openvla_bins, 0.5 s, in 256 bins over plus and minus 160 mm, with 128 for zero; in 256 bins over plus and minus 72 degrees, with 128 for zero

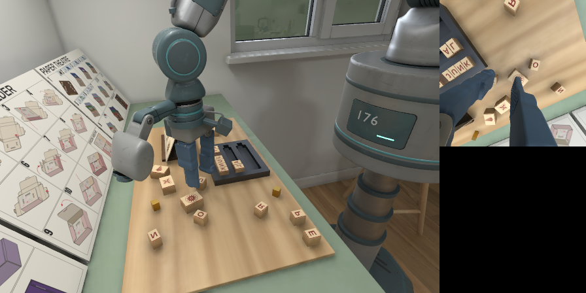R -54 69 488, 4 86 51, -55 44 -71, 35. Base. Camera 381, -4 -86 -51

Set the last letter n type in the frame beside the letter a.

91 152 94 132 211 176 99 128 128 128
